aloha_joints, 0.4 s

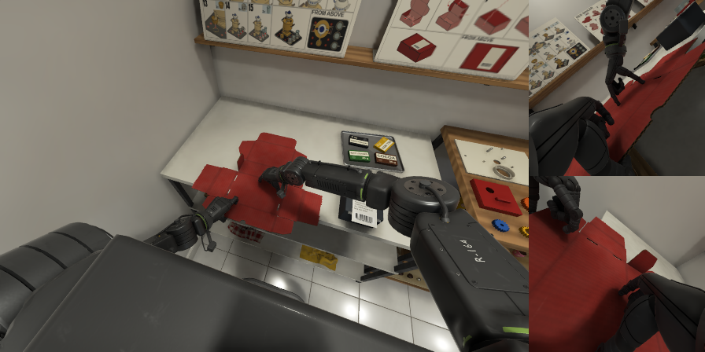R joints 69 5 -109 68 76 -26 0, 493 124 791, 1 1 -100, 35 94 1, 60, tips 13 -11 103, 13 86 104, 5 37 62, -8 34 56, -18 33 50. L joints -34 43 -14 119 -24 -13 54, 358 223 789, 44 -15 -89, -83 30 -46, 29, tips 13 -10 91, 13 -67 91, 5 -37 63, -8 -34 55, -18 -33 50. Torso joints 759. Base. Head 18 55. Camera 119 23 1419, 55 18 -82, 31 -95 0
[-0.596, 0.753, -0.236, 2.075, -0.419, -0.221, 0.941, 0.36, 0.013, -0.010, 0.091, 0.013, -0.067, 0.091, 0.005, -0.037, 0.063, -0.008, -0.034, 0.055, -0.018, -0.033, 0.050, 1.202, 0.081, -1.894, 1.185, 1.328, -0.460, 0.008, 0.74, 0.013, -0.011, 0.103, 0.013, 0.086, 0.104, 0.005, 0.037, 0.062, -0.008, 0.034, 0.056, -0.018, 0.033, 0.050, 0.759, 0.000, 0.000, 0.000, 0.314, 0.960]

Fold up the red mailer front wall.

[-0.534, 0.891, -0.295, 2.165, -0.302, -0.371, 0.957, 0.35, 0.013, -0.011, 0.091, 0.013, -0.068, 0.091, 0.005, -0.036, 0.063, -0.008, -0.034, 0.055, -0.018, -0.033, 0.049, 1.189, 0.075, -1.899, 1.168, 1.336, -0.459, -0.008, 0.56, 0.014, -0.005, 0.104, 0.014, 0.076, 0.107, 0.005, 0.037, 0.063, -0.008, 0.034, 0.056, -0.018, 0.033, 0.051, 0.759, 0.000, 0.000, 0.000, 0.313, 0.960]
